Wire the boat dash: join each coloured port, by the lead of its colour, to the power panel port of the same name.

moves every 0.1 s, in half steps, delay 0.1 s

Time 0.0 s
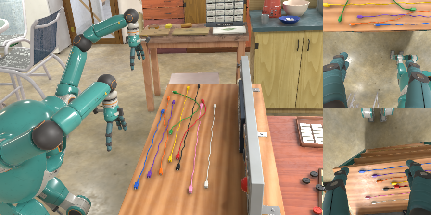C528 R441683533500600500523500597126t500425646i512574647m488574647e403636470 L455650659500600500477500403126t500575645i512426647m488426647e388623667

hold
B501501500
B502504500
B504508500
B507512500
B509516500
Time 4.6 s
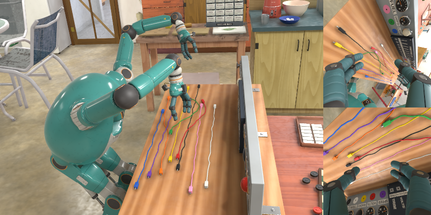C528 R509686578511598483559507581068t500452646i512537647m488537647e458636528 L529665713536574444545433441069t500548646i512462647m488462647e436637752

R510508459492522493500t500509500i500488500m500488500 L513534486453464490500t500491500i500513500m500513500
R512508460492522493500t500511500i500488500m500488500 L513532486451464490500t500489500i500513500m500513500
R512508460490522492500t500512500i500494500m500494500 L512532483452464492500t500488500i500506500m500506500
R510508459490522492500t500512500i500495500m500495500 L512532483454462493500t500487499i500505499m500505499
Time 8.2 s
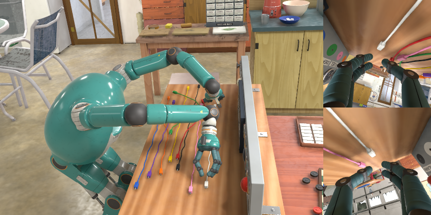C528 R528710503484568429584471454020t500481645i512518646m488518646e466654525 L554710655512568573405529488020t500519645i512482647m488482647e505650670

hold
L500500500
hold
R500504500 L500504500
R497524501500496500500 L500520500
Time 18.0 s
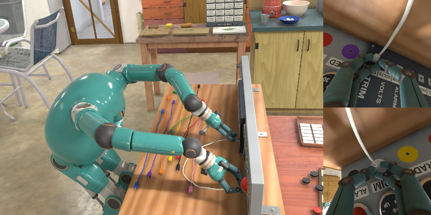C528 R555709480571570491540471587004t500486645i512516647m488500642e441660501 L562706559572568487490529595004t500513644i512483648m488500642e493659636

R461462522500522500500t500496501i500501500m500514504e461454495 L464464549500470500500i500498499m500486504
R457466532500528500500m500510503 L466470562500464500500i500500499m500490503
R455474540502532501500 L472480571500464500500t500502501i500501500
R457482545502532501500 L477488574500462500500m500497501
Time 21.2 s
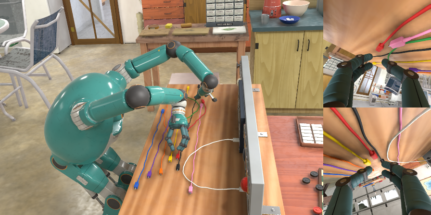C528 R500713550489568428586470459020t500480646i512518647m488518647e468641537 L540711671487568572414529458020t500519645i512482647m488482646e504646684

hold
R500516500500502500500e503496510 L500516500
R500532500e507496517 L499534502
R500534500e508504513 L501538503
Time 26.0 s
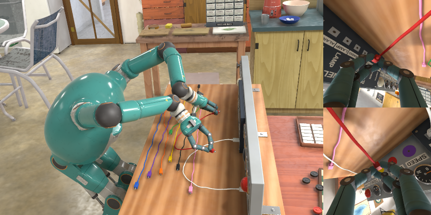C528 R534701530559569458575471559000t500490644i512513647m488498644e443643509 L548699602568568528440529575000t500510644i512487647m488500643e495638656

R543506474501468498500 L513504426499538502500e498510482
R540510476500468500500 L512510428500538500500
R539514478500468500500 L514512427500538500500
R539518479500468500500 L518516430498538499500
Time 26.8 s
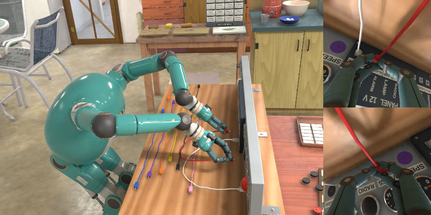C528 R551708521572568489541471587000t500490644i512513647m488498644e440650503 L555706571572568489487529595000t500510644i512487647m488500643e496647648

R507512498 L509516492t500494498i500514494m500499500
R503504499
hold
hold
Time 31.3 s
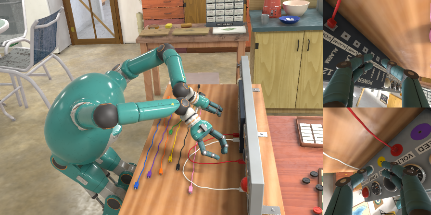C528 R541697514557569456578471555019t500481645i512518647m488518646e442643508 L549697600569567529440530574020t500519645i512482646m488482646e494639653

R458502481499536502500e504502501 L481502574500466500500
R458504481500536500500 L483502575500464500500
R457506477500538500500 L483504575500464500500
R460506476498538499500 L484504573500464500500
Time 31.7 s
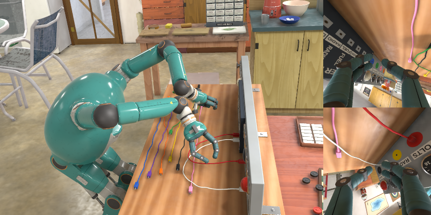C528 R531698510542569442590471531019t500481645i512518647m488518646e442643508 L545698616559567545423531556020t500519645i512482646m488482646e495637659

R462508476497536501500 L486506573499464502500
R462510476499536502500 L486508573499466502500e506496532
R462512476500536500500 L486510573502466501500
R462516476500536500500 L486510573502464501500
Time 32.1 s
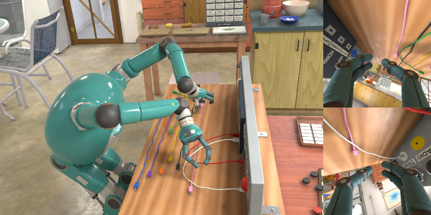C528 R522700504524569432596471505019t500481645i512518647m488518646e443644508 L541699633545568558411530533020t500519645i512482646m488482646e497636666

R465522478500536500500e511502506 L487514574500464500500
R469528479500536500500 L489518575500466500500
R473534480500538500500 L488526572500466500500
R478540484500536500500e526508515 L489532564500466500500
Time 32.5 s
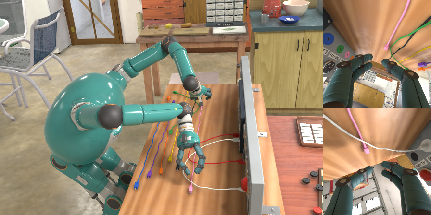C528 R514705499505569428593471479019t500481645i512518647m488518646e445645509 L538703650528568568405530509020t500519645i512482646m488482646e499637675

R489540490498532499500 L494540549500468500500
R497532497498526499500 L497542533500474500500
R498520499500516500500 L499528515500486500500
R500508500
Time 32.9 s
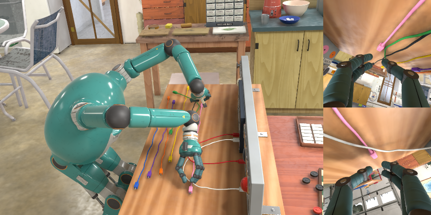C528 R511712497489568427587470459019t500481645i512518647m488518646e451648512 L537711659512568572405530488020t500519645i512482646m488482646e502642680

hold
hold
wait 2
L500500500
R501504498500498500500 L505510487
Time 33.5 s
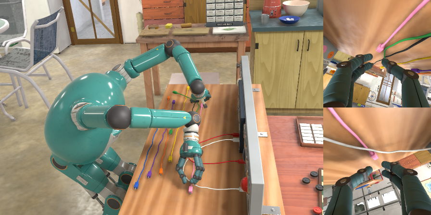C528 R511713497489568428586470459019t500481645i512518647m488518646e452648513 L537712659512568572405530488020t500519645i512482646m488482646e503643680

R499512497500494500500 L512526464500504500500e503514459
R499518496 L513534456500506500500e505522453
R501518496 L504532470500504500500e506522470
R502518501 L494524494
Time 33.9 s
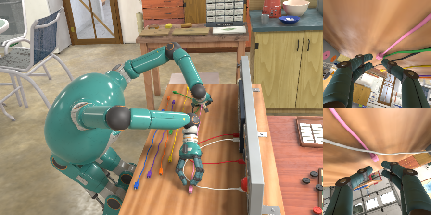C528 R511715497491568428587470461019t500481645i512518647m488518646e452649512 L539716653514568572405530490020t500519645i512482646m488482646e503646674

R501518503 L487510514
R499516502 L487502527
R499512502 L496500537
R501508503 L502498532t500502501
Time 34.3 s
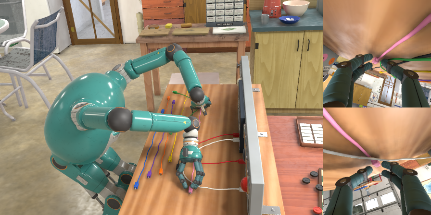C528 R511719497491568427587470461019t500481645i512518647m488518646e453651512 L536719655514568572405530491019t500518645i512482646m488482646e504647675

hold
R500502500
hold
hold
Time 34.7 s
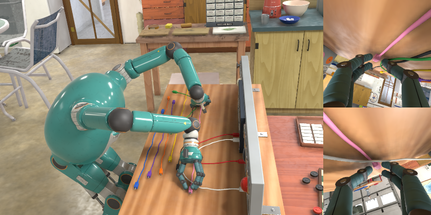C528 R512720497491568427587470461019t500481645i512518647m488518646e453651512 L537719659514568572405530491020t500519646i512482646m488482646e504646679

R500502500t500502500i500498500m500498500 L500502500t500497500i500502500m500502500
Rt500504500i500495500m500495500 L500504500t500495500i500505500m500505500
R500504500t500504500 Lt500495500
Rt500504500i500495500m500495500 L502504501t500495500i500505500m500505500
Rt500504500i500495500m500495500 Lt500495500i500505500m500505500
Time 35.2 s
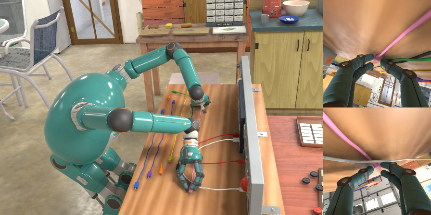C528 R511720497491568427587470461013t500484645i512515647m488514647e453651512 L537719659514568572405530491013t500515645i512485646m488485646e504646679

Rt500504500i500495500m500495500 Lt500495500i500505500m500505500
Rt500499500i500500499m500495500 Lt500501500i500499500m500505500
Ri500500499m500495500 Li500500499m500505500
R501502498m500495500 Li500500499m500505500
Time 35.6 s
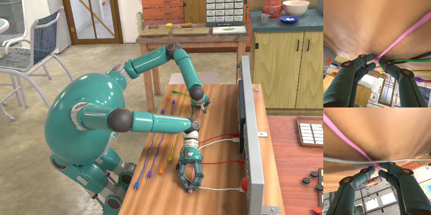C528 R511720497491568427587470461007t500487645i512513647m488509647e453651512 L537719659514568572405530491007t500512646i512487647m488491647e504646679

Rm500495500 Lt500494498i500506498m500502498
Rm500495500 Lt500486494i500512496m500508496
Rm500496499 Lt500478490i500518493m500513493
Rt500508497i500493497m500493496 Lt500484493i500515494m500508496
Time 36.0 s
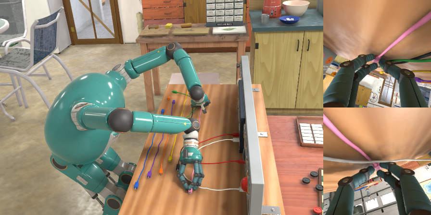C528 R512720497491568427587470461006t500485645i512513647m488505647e453651512 L537719659514568572405530491003t500511645i512487647m488495645e504646679

Rt500517493i500487495m500487493 Lt500485493i500517494
R498500499t500522488i500482492m500483490 L500500500t500493497i500514495m500499500
R496494501502496501500t500520490 L500496500500502500500t500494497i500513495
R489482502500492500500t500516492i500484493m500492496 L502492501500506500500
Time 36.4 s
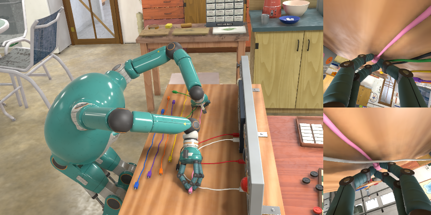C528 R511721497491568427587470461000t500490644i512513646m488497643e453651512 L537719659514568572405530491000t500508644i512486647m488500643e504646679

R471454511500484500500t500510496i500488496m500497499 L502476505500516500500
R452430522500476500500t500506498i500491497m500500501 L504462508499524502500
R443426542500472500500e433460475 L505456510499528502500e481462530
R444440559500472500500t500508497i500490496m500498499 L509458511500528500500
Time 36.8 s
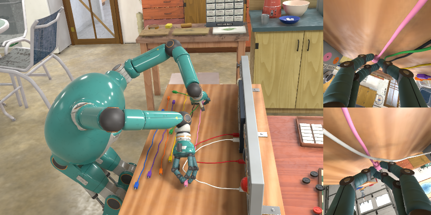C528 R506711500499568427591471472000t500490644i512513647m488497643e444647507 L538715660522568570404529501000t500509644i512486647m488499643e503642682

R451460574499472502500t500510495i500488495m500496497 L512460515500528500500
R460476588499474502500t500513494i500486495m500494497 L515462518500528500500
R471488598499474502500t500515493i500485494m500493496 L520466522500528500500
R480494601500472500500t500516492i500483493m500492496e526474530 L523472525499528502500
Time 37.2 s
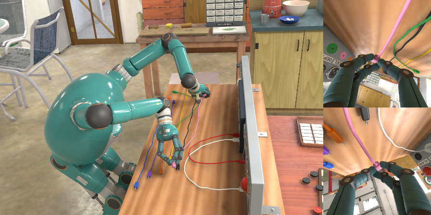C528 R495701515515568429595470492000t500490644i512513647m488497643e436641506 L540705663537568564407530522000t500509644i512486647m488499643e499636691

R491500601500472500500t500518490i500481491m500490494e537470540 L524478527499528502500e486498559
R501500602500472500500t500515492i500482492m500492496e545472549 L526482530500530500500e491510564
R509500603499472502500t500510496i500486495m500496499e551476555 L530488531500530500500e488514566
R516500601501472503500t500506498i500489496m500499500e550480559 L531494532500528500500e486520565
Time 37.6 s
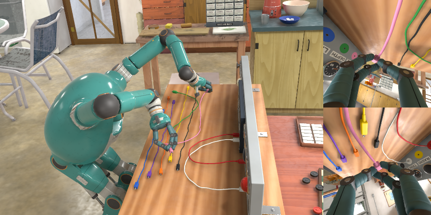C528 R493701538531568433595470513000t500491644i512513647m488496643e444635514 L546700668550568554414530542000t500509644i512486647m488499643e496635703

R524500597502472501500e547484560 L531496532500528500500e488528566
R531500595500472500500t500507497e546486562 L531498534500528500500e485532569
R540500594500472500500t500508496e543492561 L531498534500528500500e482532566
R545500591500472500500e538496557 L533500532500530500500
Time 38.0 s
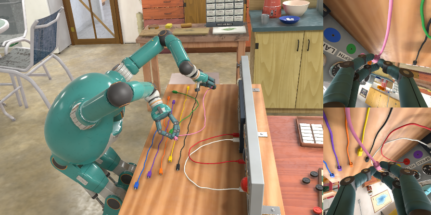C528 R499701560543568441590471533000t500490645i512513647m488497644e455631528 L553699675560568542425529559000t500509644i512486647m488499643e493640718

R551500587500470500500e533498553 L533502532500530500500
R557500581500470500500 L531502532499528502500
R565498577503470499500 L531502532499528502500
R570500573503472499500t500509496m500497498 L533502532500528500500
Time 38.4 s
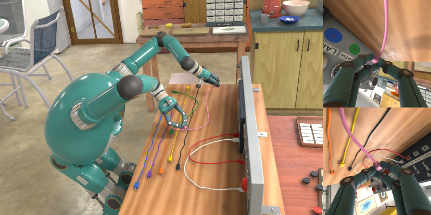C528 R510701579555568452581471551000t500490644i512513647m488497644e463631540 L561698682568568529439529574000t500509644i512486647m488499643e487645730

R574500568500472500500t500511495i500486495m500495498e524512536 L533504532498528499500t500494497i500514494
R578500563500470500500t500514494i500485494m500493497e521512532 L534506531497530501500
R582502557501470498500t500516492i500483493m500492496 L534508531499530502500
R586506552501470498500t500518491i500481492m500491495 L535510529500528500500
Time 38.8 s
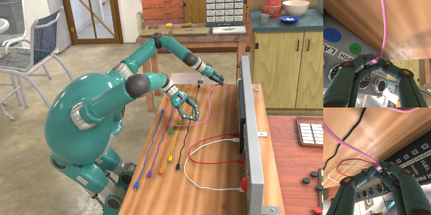C528 R527701595564569465568471567000t500490644i512513647m488496644e468634548 L568699689572568513457529585000t500510644i512486647m488499643e481649740

R589508547500470500500t500519490i500479491m500490494 L533514526500528500500
R591512542500472500500 L534518524500530500500
R591522535501472498500m500490494e521536518 L533524522500530500500
R590530528501472498500e520538515 L530528517498528499500
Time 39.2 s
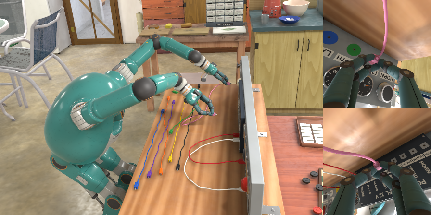C528 R546703606570569479552471580000t500491644i512513647m488495643e474641553 L576702694573568498476529593000t500510644i512487647m488499643e477653744

R569534513500478500500e518538508 L524528510498520499500
R547532503500486500500e514534503 L518522504500512500500
R523520500e506518500 L511514499
R507508498501498498500t500514493i500483493m500494497 L503506499500502500500
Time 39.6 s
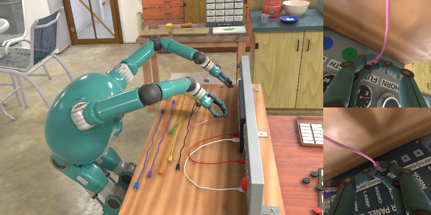C528 R561710610572569491539471588000t500491644i512513647m488495643e478649556 L582708697572568486491529595000t500510644i512487647m488499643e477655744

Rt500508496i500488495m500498499
Rt500507497i500488496m500499500
hold
Ri500489496m500498499
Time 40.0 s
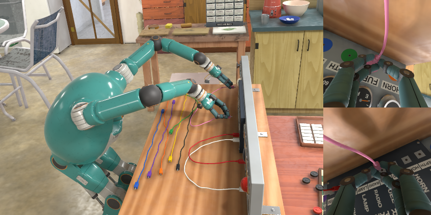C528 R562711610573568492538471588000t500490644i512513647m488496644e478650556 L582708697572568485492529595000t500510644i512487647m488499643e478655744

R502500501 L502500501
R509498499501500503500 L508498501
R513500498 L514496503
R516500497501500503500 L516494501
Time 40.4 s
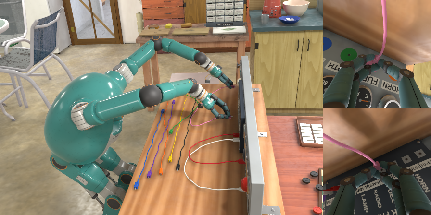C528 R564710610572569492538471588000t500490645i512513647m488496644e478650556 L583708697572568485492529595000t500510644i512487647m488499643e478655744

R518500498 L516494501
R518498498499498502500 L516496501
R518500498 L516496501499498502500
R518500498 L515498499
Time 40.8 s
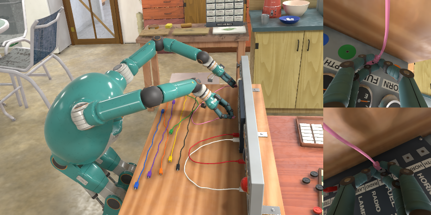C528 R567710609571570492538471588000t500490645i512513647m488496644e479652557 L587707697572568485492529595000t500510644i512487647m488499643e480654742

R516500497 L514500496500500500500
R511500498 L511500498
R509500499 L509500499
R510502497t500511495i500487495m500496498 L509502499
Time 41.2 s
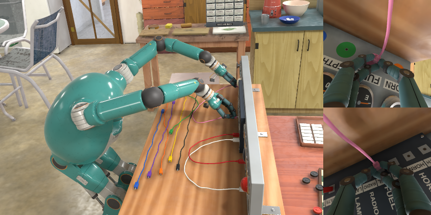C528 R570710609571570493537471588000t500490645i512513647m488496644e479653558 L589707697571568486491529595000t500510644i512487647m488499643e483654740

R512502496t500513494i500485494m500494497 L509502499
R512504496t500515493i500484493m500493496 L511504499t500491497i500515494m500502500
R515504494t500517492i500482492m500491495 L511504498t500489496i500516493m500503499
R517506493t500519490i500480491m500490494 L513504498t500487494i500518492m500505497
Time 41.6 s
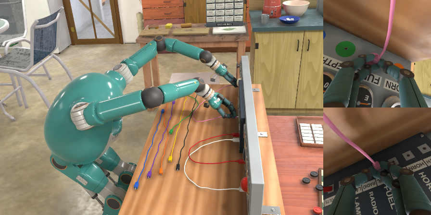C528 R570710609571570493537471588000t500490644i512512647m488496644e480654559 L590707697571569486491529595000t500510645i512487646m488499643e483654739

R519506494t500520490i500480491m500490494 L514504496t500484493i500519491m500506497
R522508493m500490494 L516504497t500482491i500521490m500507496
R524508491 L518506496t500482491
R527510490 L520506496
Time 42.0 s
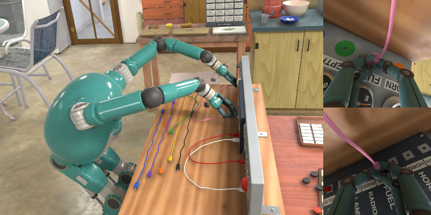C528 R571710609571570493537471588000t500491644i512512647m488495643e480654559 L591707697571569486491529595000t500510644i512488646m488502642e484654738

R529512491 L521506494
R526512492500502500500 L523508495
R527508490 L521506494
Lt500480489i500519492
